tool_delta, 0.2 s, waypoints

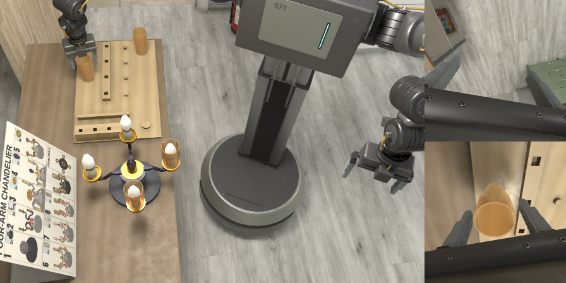R -408 1270 1127, 0 100 0, 93 0 36, 75. L 448 924 480, 0 100 0, 94 0 -34, 110. Base. Camera 1369, 5 85 53, 100 -6 0

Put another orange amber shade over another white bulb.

R500500500500500500475 L500500500500500500500 B500500500
